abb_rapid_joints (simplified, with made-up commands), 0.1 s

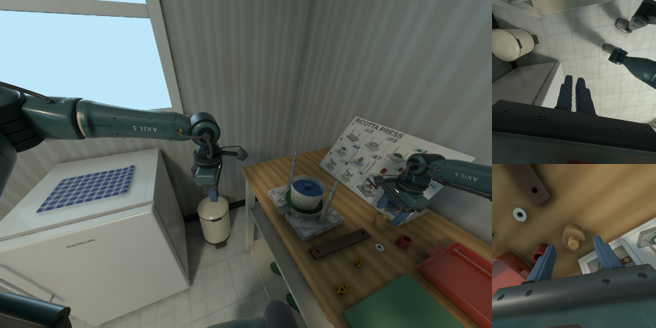R joints 95 44 -121 55 -69 69 -93, 570 -413 926, 0 1 -100, 99 16 0, 62. L joints 113 39 -114 107 -76 77 -19, 441 163 1043, 1 1 -100, -99 -15 -1, 8. Torso joints 447. Base. Head 10 34. Camera 117 14 1393, 81 14 -57, 17 -99 0
T_ROB_R: MoveAbsJ [95.0,43.7,-121.5,55.3,-69.5,69.4,-92.7], v10, fine, tool0;
T_ROB_R: g_MoveTo 61.9;
T_ROB_L: MoveAbsJ [113.2,39.5,-113.9,106.7,-75.7,77.1,-19.1], v10, fine, tool0;
T_ROB_L: g_MoveTo 7.8;
Set_torso [447.2];
Set_base [0.0,0.0,0.0];
Set_head [9.6,34.4];

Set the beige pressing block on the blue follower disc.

T_ROB_R: MoveAbsJ [92.7,43.0,-121.2,53.9,-69.4,67.8,-93.3], v100, fine, tool0;
T_ROB_L: g_MoveTo 8.9;
Set_base [-0.2,-0.1,0.0];
